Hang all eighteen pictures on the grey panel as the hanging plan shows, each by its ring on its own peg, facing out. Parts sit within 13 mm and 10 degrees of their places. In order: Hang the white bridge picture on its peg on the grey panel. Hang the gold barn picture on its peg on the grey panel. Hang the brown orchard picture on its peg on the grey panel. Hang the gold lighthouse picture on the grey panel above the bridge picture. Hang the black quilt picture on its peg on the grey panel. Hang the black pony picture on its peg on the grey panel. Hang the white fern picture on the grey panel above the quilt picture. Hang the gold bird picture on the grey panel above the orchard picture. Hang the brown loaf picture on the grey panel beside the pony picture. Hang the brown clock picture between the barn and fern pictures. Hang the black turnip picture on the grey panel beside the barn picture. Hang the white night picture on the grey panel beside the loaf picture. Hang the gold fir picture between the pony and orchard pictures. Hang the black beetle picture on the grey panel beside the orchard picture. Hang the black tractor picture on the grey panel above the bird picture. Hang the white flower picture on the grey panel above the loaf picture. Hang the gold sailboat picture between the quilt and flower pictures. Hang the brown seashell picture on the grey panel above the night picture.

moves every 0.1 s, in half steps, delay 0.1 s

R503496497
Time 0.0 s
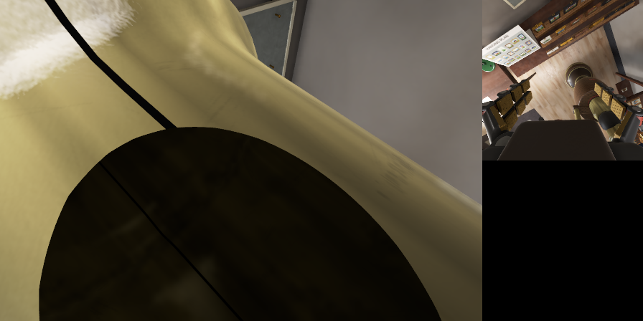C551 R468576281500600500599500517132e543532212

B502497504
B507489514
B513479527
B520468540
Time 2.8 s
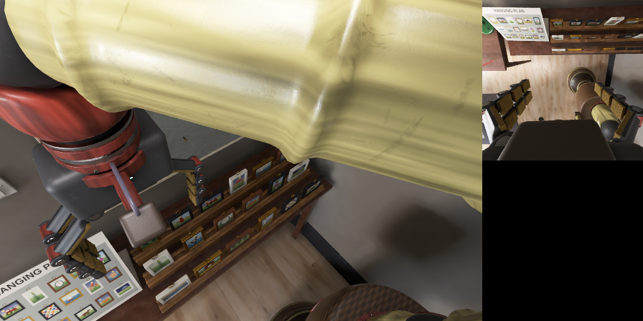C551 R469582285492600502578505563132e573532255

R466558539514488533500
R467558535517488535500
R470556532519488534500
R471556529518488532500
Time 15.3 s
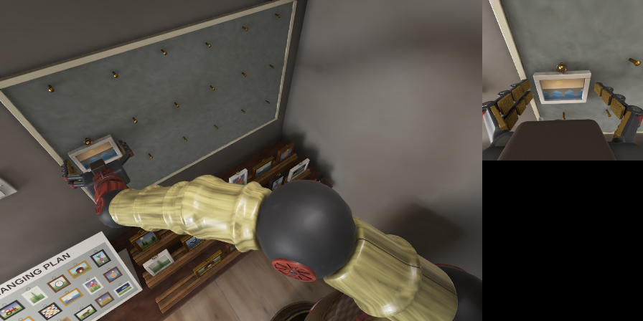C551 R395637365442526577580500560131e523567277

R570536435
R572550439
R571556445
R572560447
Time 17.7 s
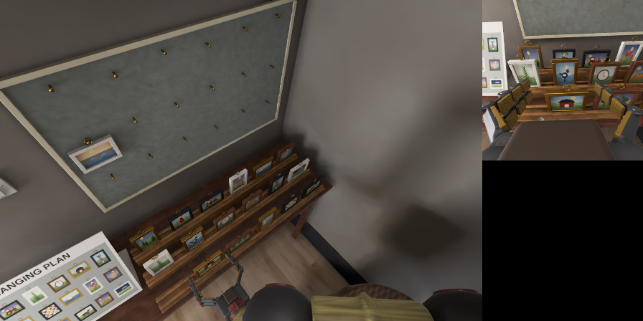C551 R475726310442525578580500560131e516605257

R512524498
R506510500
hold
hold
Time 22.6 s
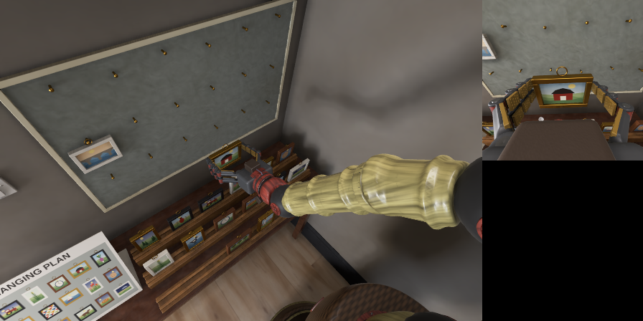C551 R491651381442526577580500560119e571551277

R531428583
R529430583
R529430583
R530430585
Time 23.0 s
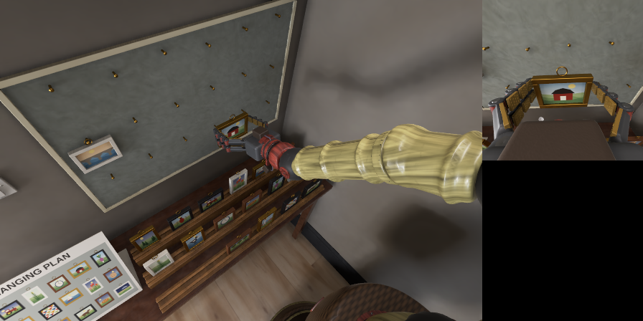C551 R496637399442526577580500560119e575548279

R530432585
R529432583
R529432583
R531432585
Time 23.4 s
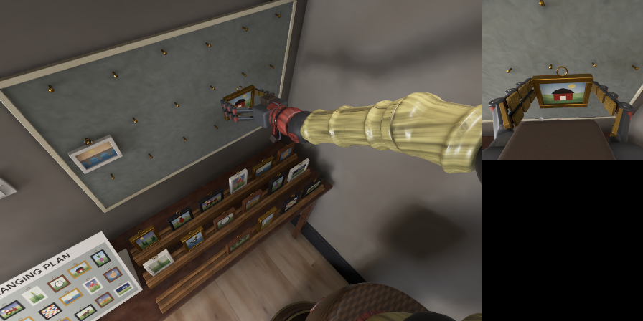C551 R501625415442526577580500560119e577546285

R530434585
R528438581
R525444570
R521452556
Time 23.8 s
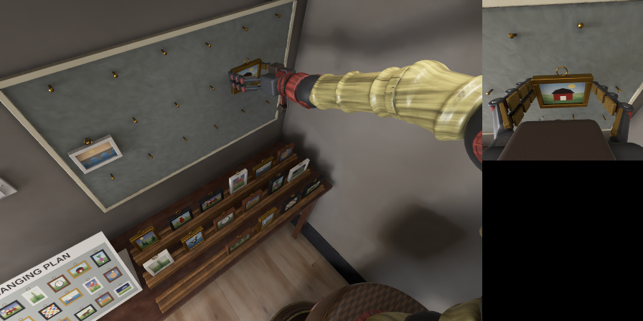C551 R507610436442526577580500560119e578545293

R515464535
R510478520
R504486507
hold
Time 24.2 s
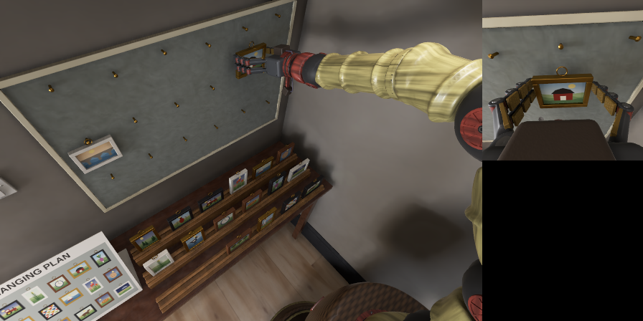C551 R511603445442526577580500560119e579545298

hold
hold
hold
hold
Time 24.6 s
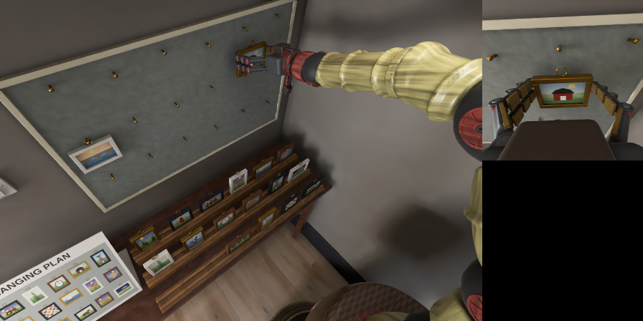C551 R511603446442526578580500560119e579545299

R498496494
hold
R498496494
hold
hold
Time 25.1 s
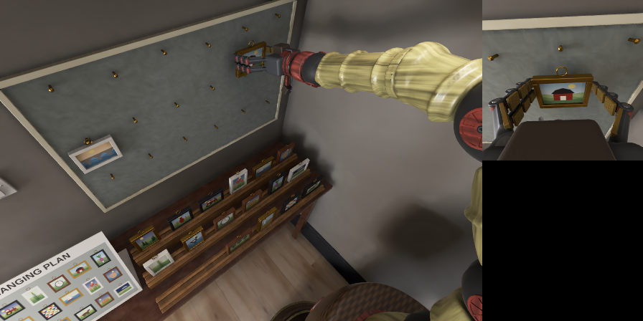C551 R511603445442526578580500560119e578545298

hold
R498484501
R495474504
R493462506
R492458507
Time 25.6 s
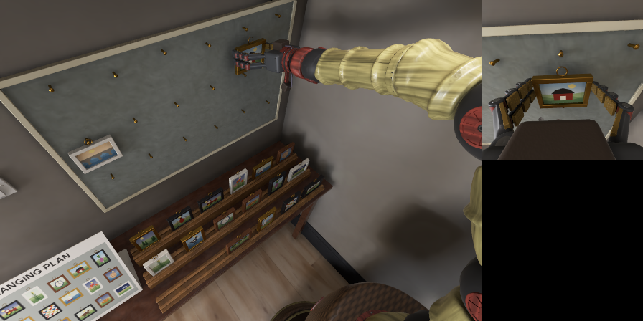C551 R510600446442526578580500560119e578545299

R490462509
R489476512
R488486514
R488496516
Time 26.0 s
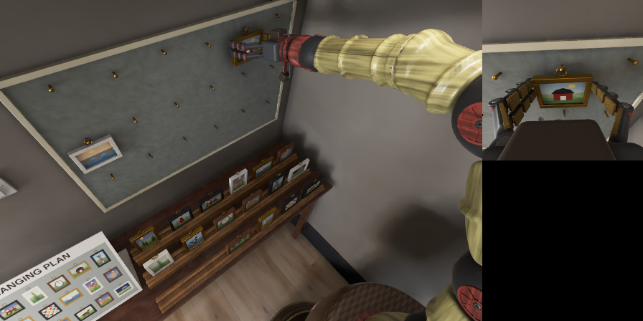C551 R507594449442526578580500560119e577544299

R489498514
R492500507
R496502501
R499502496
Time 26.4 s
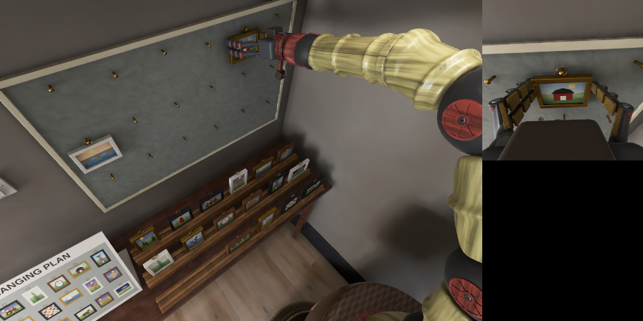C551 R505595452442526578580500560119e576546303

R501500496
R501498496500498500500
hold
hold
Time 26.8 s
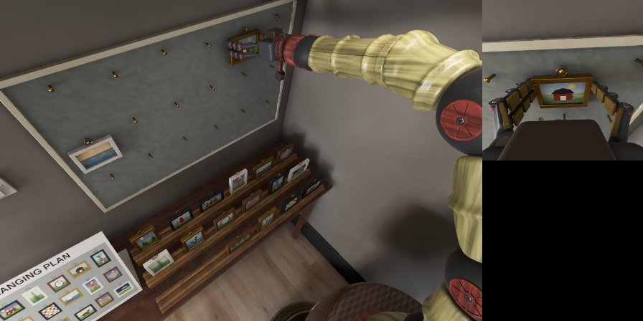C551 R505595452442526577580500560119e576546303

R501496498500500500512
hold
hold
hold
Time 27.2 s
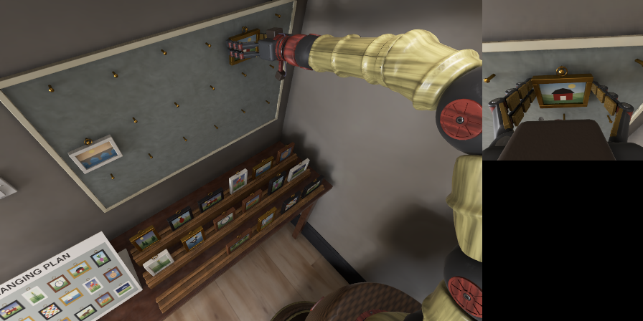C551 R505595452442526577580500560119e576546303

hold
hold
hold
hold
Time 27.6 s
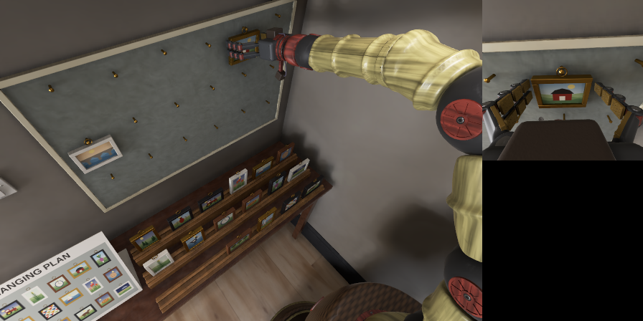C551 R505595452442526577580500560131e576546303

R500498494
R506496486
R517496474
R532498453
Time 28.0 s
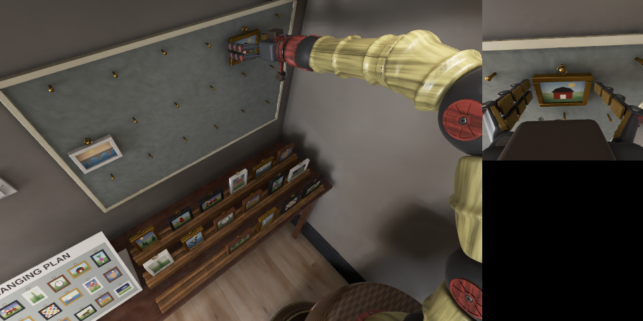C551 R506596451442526577580500560131e576546303

R542506431
R541522415
R535540406
R526558407
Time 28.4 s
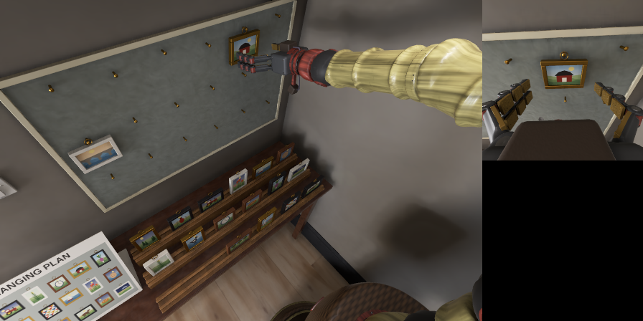C551 R515599436442525577580500560131e581541291

R519566411
R514572412
R512574413
R508576414
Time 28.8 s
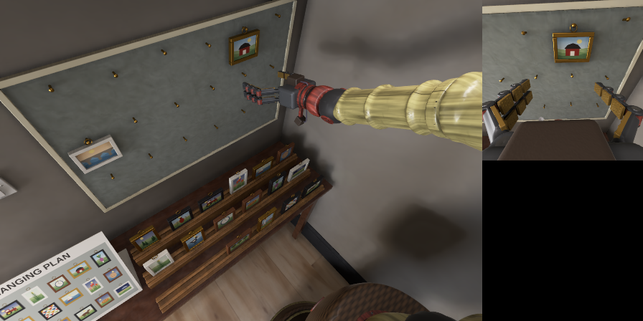C551 R519613418442526577580500560131e584540280

R506578417
R503580420
R503582420
R502582422
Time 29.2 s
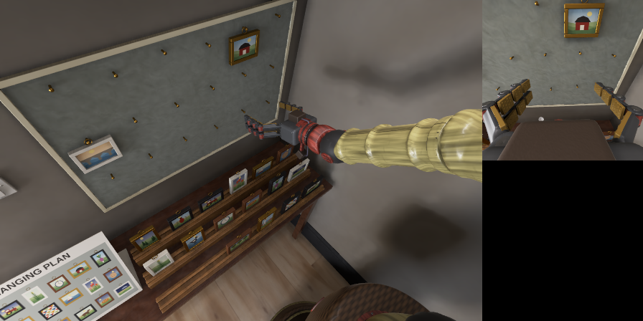C551 R520631400442526577580500560131e585542274

R501582425
R499582425
R499586425
R497586428
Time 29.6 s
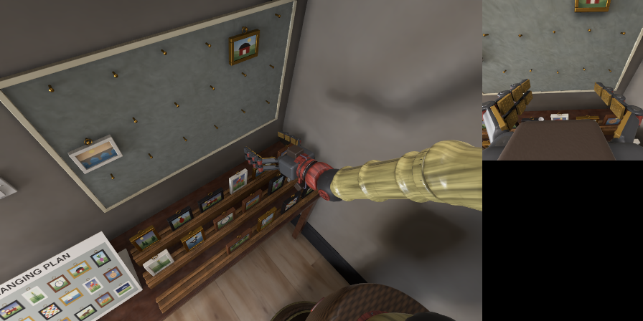C551 R520649384442526577580500560131e583546274

R495586428
R494586431
R494588431
R495588433
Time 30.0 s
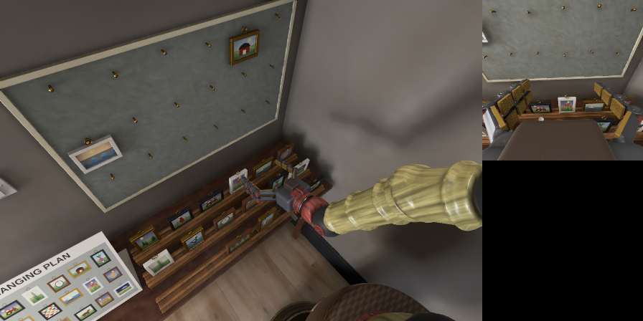C551 R518668370442526577580500560131e578553279

R493588433
R491590434
R489592436
R487592437
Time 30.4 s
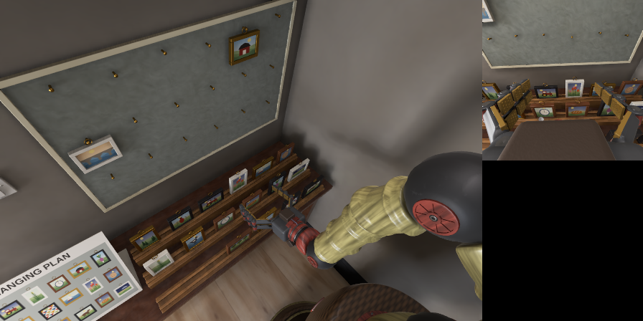C551 R516688356442526577580500560131e568565287

R488592439
R487592441
R485594444500500500500
R482594447
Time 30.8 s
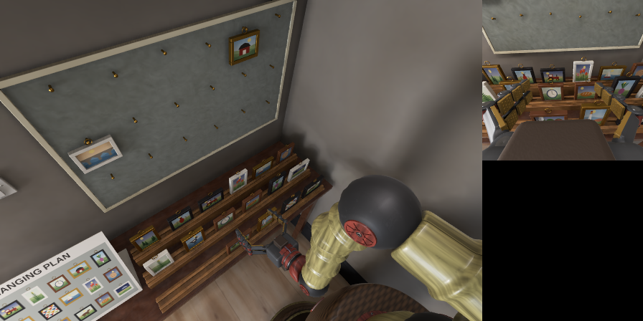C551 R513706345442526577580500560131e553584292

R481594451
R484582459
R486568469e440576495
R490546480
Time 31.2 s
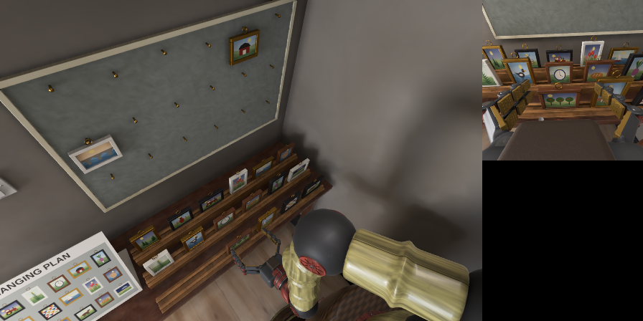C551 R508728334442525578580500560131e539605288

R493528490
R498508494
hold
hold
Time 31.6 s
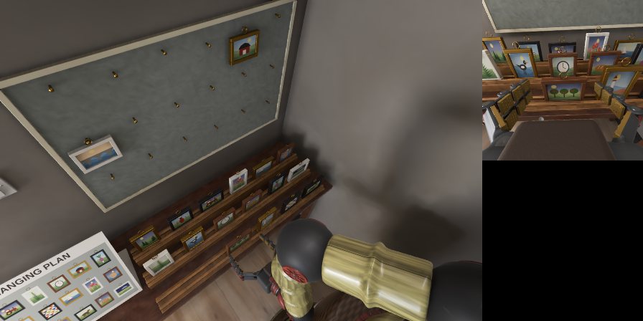C551 R507733332442526577580500560131e532613287

hold
hold
hold
R502498501
R503498503
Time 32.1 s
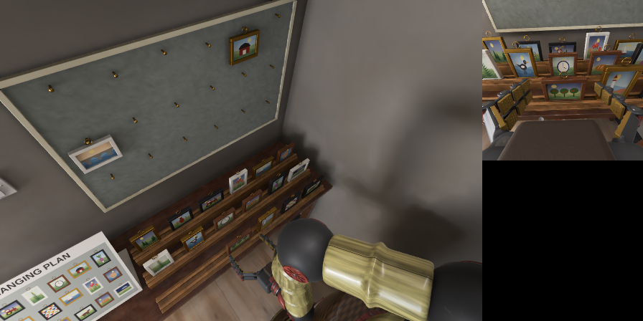C551 R507733332442526577580500560131e532613287

hold
R502496501
hold
hold
R498508507
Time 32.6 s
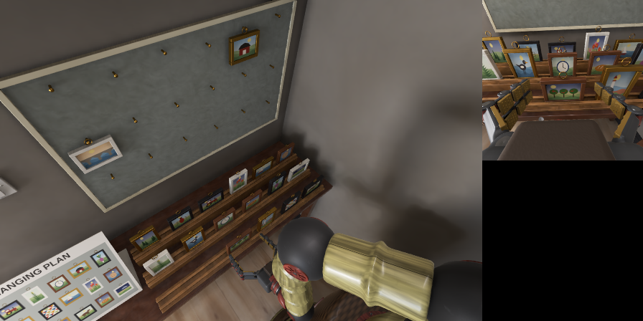C551 R507733332442526577580500560131e533613288

R494518516
R487528525
R480532531
R481526529
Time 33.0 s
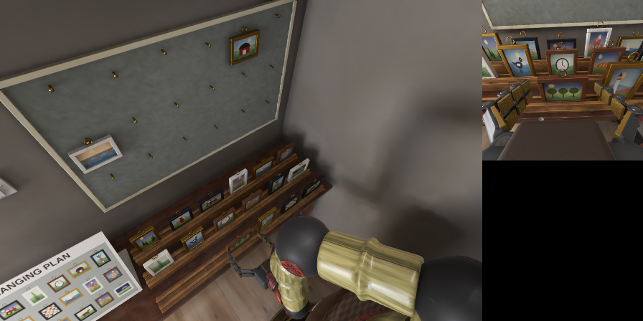C551 R504738336442526577580500560131e533617291

R487514520500500500477
R493504512
hold
R501496502
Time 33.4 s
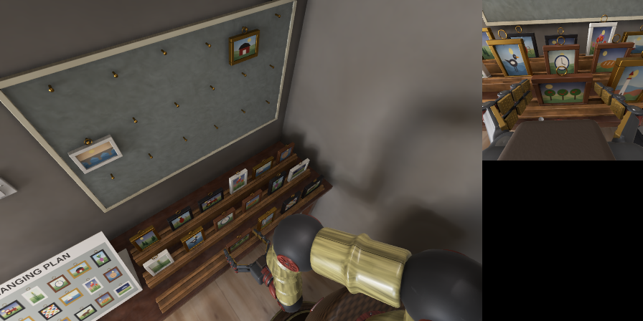C551 R501742340442525577580500560131e532621294

hold
hold
hold
hold
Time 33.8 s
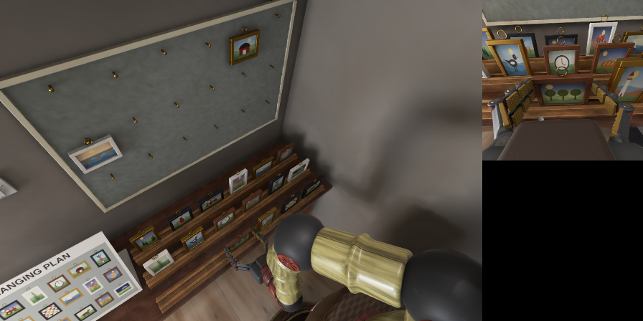C551 R501742341442526577580500560119e532621294

hold
R502486499
R502470499
R500444500
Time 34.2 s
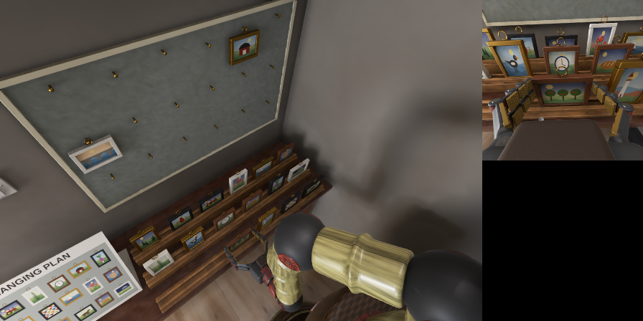C551 R501740340442526577580500560119e533620294

R499422502
R490404507
R479396515
R465396523
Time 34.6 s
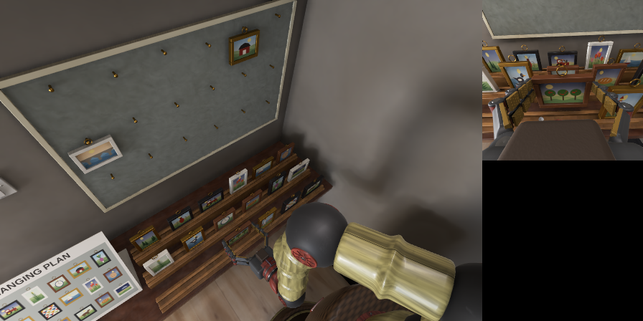C551 R499724341442526577580500560119e536605291

R450402529
R437414535
R429424542
R424436546
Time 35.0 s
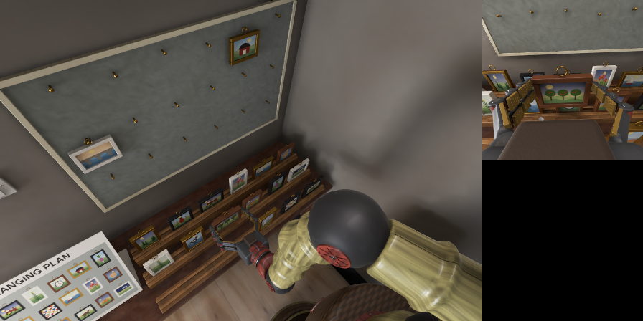C551 R488705348442526577580500560119e541586286

R420444547
R416452548
R412458549
R410464550
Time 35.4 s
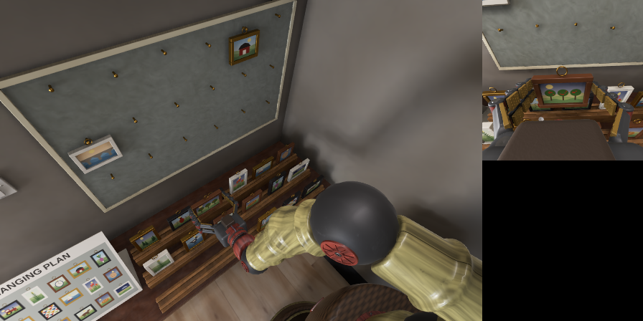C551 R470694358442526577580500560119e540579285

R411468552
R411474552
R411478552
R411480552
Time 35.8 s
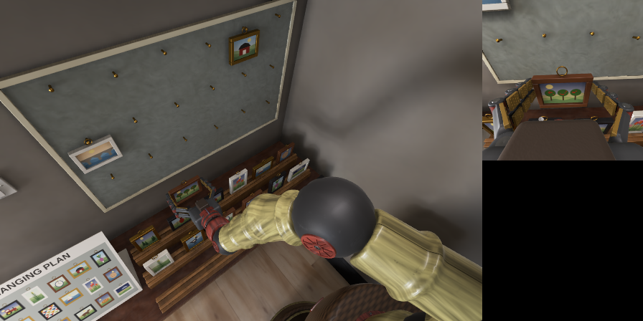C551 R450689369442526578580500560119e534580287

R412482549
R423486542
R439490535
R461492524
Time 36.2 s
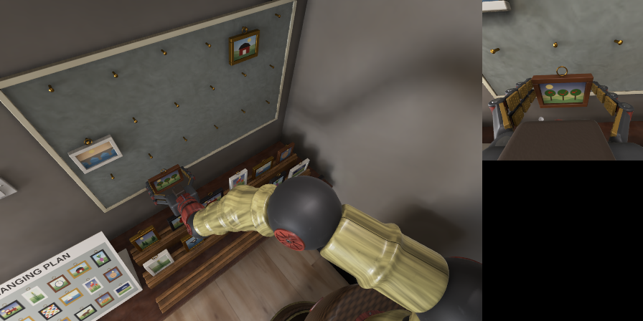C551 R431686379442526577580500560119e527585291

R479492515
R493494506
hold
hold
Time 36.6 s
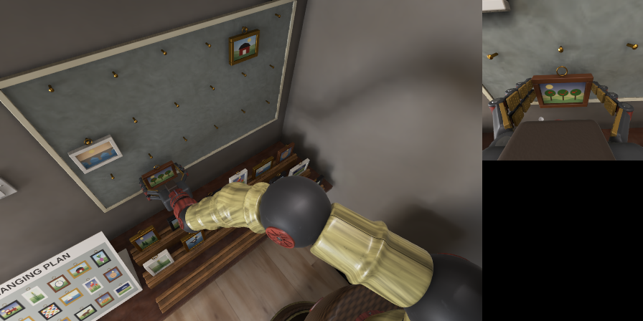C551 R426686382442526577580500560119e524587293

hold
R501486502
R497474505
R495462510
R495460512
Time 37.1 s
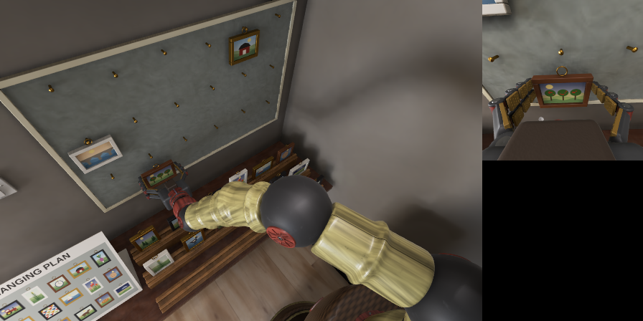C551 R426684383442526577580500560119e524586293

R493466512
R493476512
R492488515
R491494517
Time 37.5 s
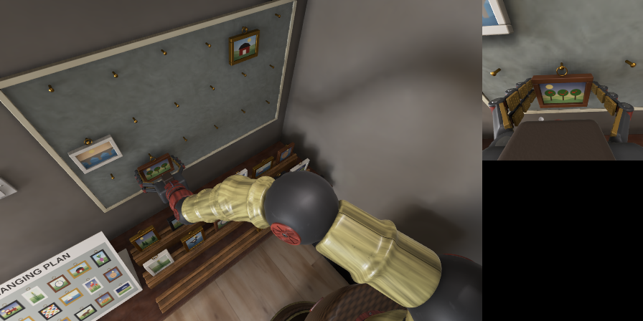C551 R424678385442526577580500560119e525584293

R492498515
R495502510
R499502504
R502502501
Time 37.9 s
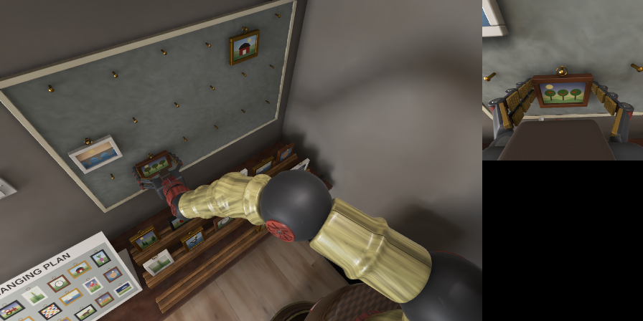C551 R421678389442526577580500560119e524585295

hold
hold
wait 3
R506496498
hold
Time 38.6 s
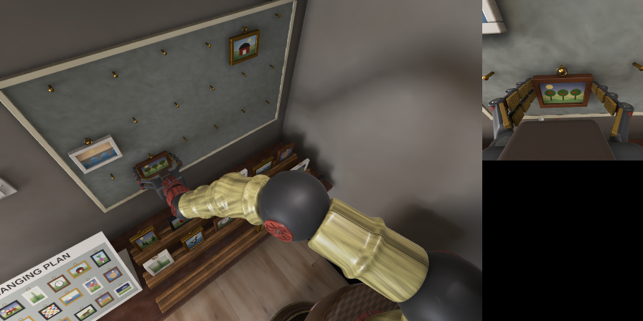C551 R421679389442526577580500560119e524586295

hold
hold
R504496499500500500512
hold
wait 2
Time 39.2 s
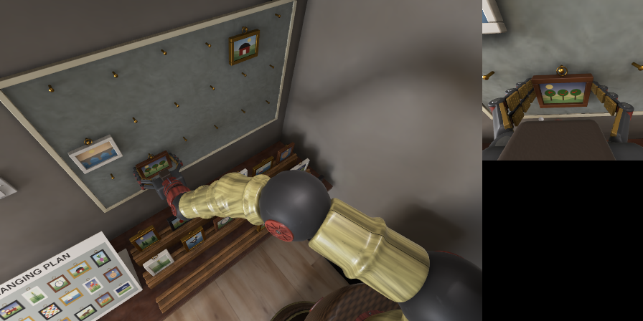C551 R421679389442526577580500560119e524586295

hold
hold
R507496496
R512496486
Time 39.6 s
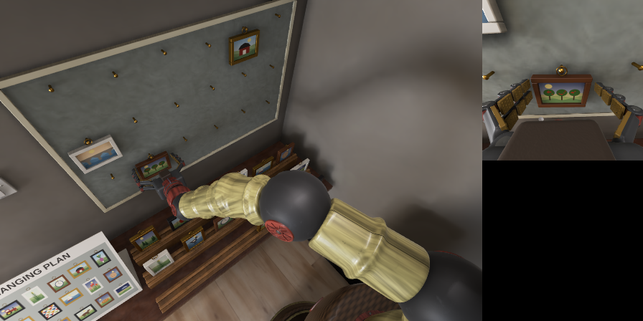C551 R422679389442526577580500560131e524586295

R526496469
R543494450
R560498434
R573502428
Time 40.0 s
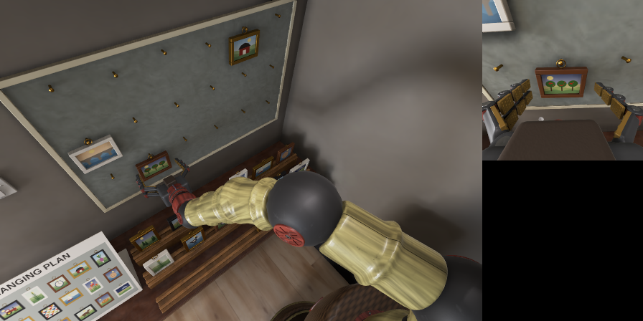C551 R428679381442526577580500560131e527582292

R584506431500500500475
R589510436
R594516443
R597520448
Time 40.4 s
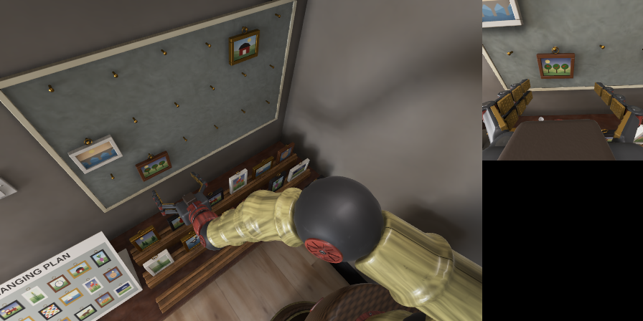C551 R446681366441526577580500561131e534576285

R601522453
R602524457
R602526463
R604528469
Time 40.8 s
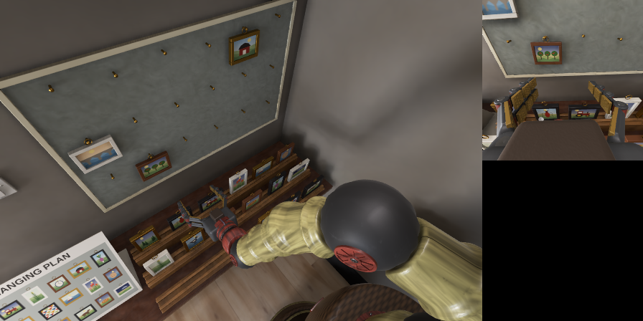C551 R467687356441526577579500561107e542573282

R604532471
R605534475
R604536479
R604538484
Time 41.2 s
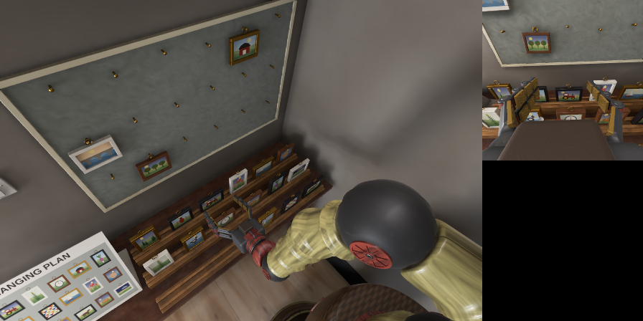C551 R488694351442526577580500561106e548574283

R604542486
R603546490
R603548494
R599552498
